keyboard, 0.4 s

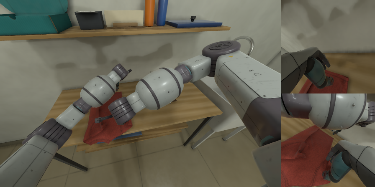R -116 511 326, -1 100 0, -21 0 98, 42, tips 21 27 153, 30 89 155, 6 90 154. L -230 509 621, -8 99 8, 82 12 -56, 38, tips 21 -29 153, 30 -87 155, 6 -87 154. Base. Camera 593, 0 68 73, 100 0 0

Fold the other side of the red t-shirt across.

L> d12 f6 w3 q13 l1
